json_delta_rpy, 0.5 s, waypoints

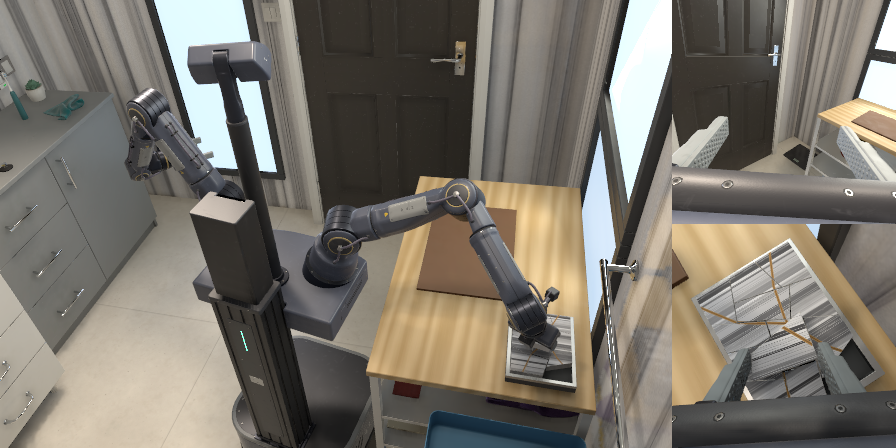R 34 -745 854, 46 -14 -88, -31 -95 -1, 66. L 274 413 1075, 83 -56 -7, -56 -83 2, 110. Base. Camera -982 -775 2060, 67 38 -64, 42 -90 -10

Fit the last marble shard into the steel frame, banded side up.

{"right": {"position": {"x": -54.1, "y": -66.5, "z": -13.0}, "rotation": {"roll": -0.4, "pitch": -0.1, "yaw": 11.8}, "grip": 0.52}, "left": {"position": {"x": -0.7, "y": -0.3, "z": 0.3}, "rotation": {"roll": 0.0, "pitch": 0.0, "yaw": 0.1}}}
